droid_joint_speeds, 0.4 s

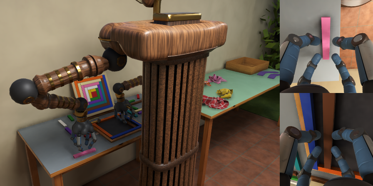R joints 38 57 -117 118 48 -99 45, 428 -92 836, 0 -23 -97, 71 68 -16, 44, tips 0 -32 178, 31 0 178, 0 31 178, -31 0 178. L joints 88 84 -145 142 39 -65 108, 275 355 862, 0 0 -100, -78 -63 0, 47, tips 0 34 179, 34 0 179, 0 -33 179, -34 0 179. Torso joints 453. Base. Camera -905 949 1715, 70 -62 -36, -66 -75 1

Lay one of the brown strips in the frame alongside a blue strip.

[0.13, 0.05, -0.07, 0.06, -0.01, 0.02, -0.04, 0.77, 0.000, -0.002, 0.002, 0.001, 0.000, 0.003, 0.000, 0.000, 0.000, 0.000, 0.000, 0.000, 0.00, 0.00, 0.00, 0.00, 0.00, 0.01, 0.00, 0.76, 0.000, 0.000, 0.000, 0.000, 0.000, 0.000, 0.000, 0.000, 0.000, 0.000, 0.000, 0.000, 0.000, 0.000, 0.000, 0.000]
